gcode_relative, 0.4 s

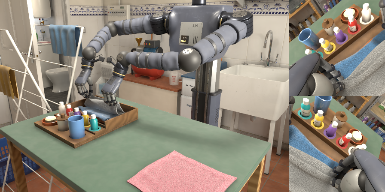R 474 -385 102, -25 11 -96, 97 11 -23, 0, tips 16 40 124, 21 54 126, 4 56 126, -12 50 119, -28 49 110. L 476 -213 102, -26 -10 -96, -96 13 24, 0, tips 18 -39 124, 22 -55 127, 4 -53 125, -13 -47 122, -28 -49 109. Base. Camera 1237 634 507, -73 -61 -32, -64 77 -1

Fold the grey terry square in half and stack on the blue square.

T1 G91 G1 X19.9 Y-0.7 Z-17.5 A-0.1 B2.7 C0.0 S0.0
T2 G91 G1 X21.0 Y-0.2 Z-17.2 A0.2 B2.1 C-0.1 S0.0
